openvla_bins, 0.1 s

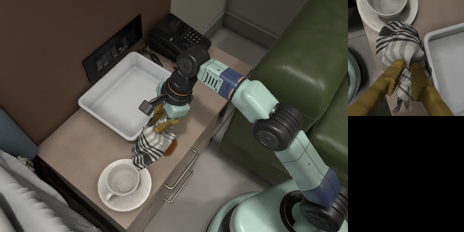R -39 22 733, -35 59 73, -41 -80 44, 4. Camera 811, 4 -50 -86

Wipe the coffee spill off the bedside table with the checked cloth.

128 130 134 128 128 128 0
